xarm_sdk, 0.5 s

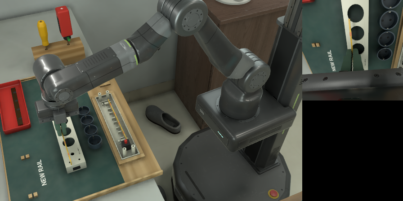R 714 -33 89, 5 0 -100, -100 8 -5, 2. Camera 789 701 910, -32 -63 -71, -89 45 0
arm.set_servo_cartesian([713.7, -33.3, 88.8, -177.0, 0.1, -94.4])
arm.set_gripper_position(19)

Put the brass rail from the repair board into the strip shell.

arm.set_servo_cartesian([571.7, -74.3, 85.9, -179.5, -0.3, -94.3])
arm.set_gripper_position(3)
